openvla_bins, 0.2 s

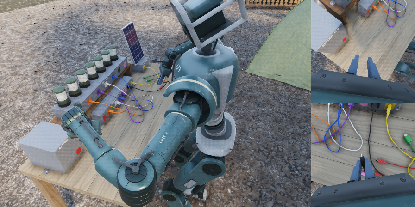R 27 -145 1363, -34 78 52, -15 -59 79, 12. L -258 134 818, -2 42 91, 99 -10 7, 25. Base. Camera 813, -5 -79 -61

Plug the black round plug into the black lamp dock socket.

116 106 134 128 141 136 1 128 128 128 128 128 128 58 128 128 128
